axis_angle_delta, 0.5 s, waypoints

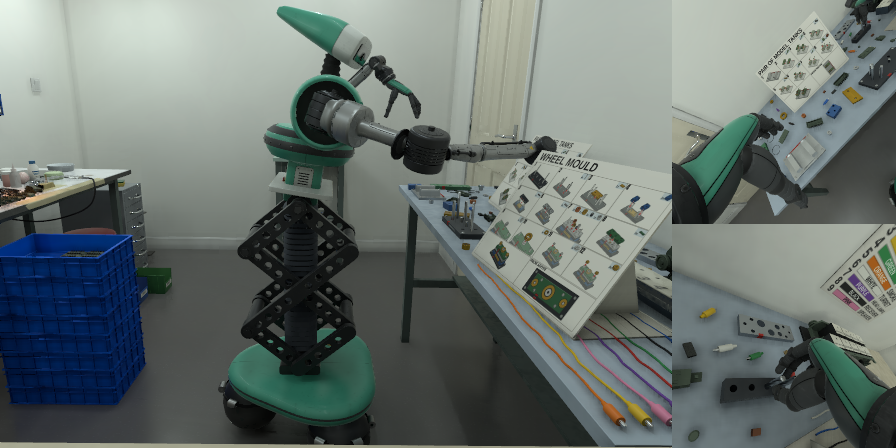R 712 -327 873, 8 -4 -100, 86 -50 10, 15, tips 15 32 124, 24 62 125, 7 62 125, -10 40 66, -21 39 60. L 337 350 1126, 1 0 -100, -97 26 -1, 96, tips 15 12 123, 21 -106 124, 4 -106 125, -13 -107 122, -28 -104 102. Base. Camera 65 -1418 1164, 1 97 -26, 100 -1 2

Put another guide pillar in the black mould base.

right position: 0.0 -0.1 0.0; rotation: -0.22 -0.97 -0.02 0.5; gripper: 0.2; thumb: 0.0 0.6 0.0; index: 0.0 -0.8 0.0; middle: 0.0 -0.9 0.0; ring: 0.0 0.1 -0.1; little: 0.0 0.0 -0.1
left position: 0.0 0.0 -0.1; rotation: 0.43 0.21 -0.88 0.4
base: 0.0 0.0 0.0
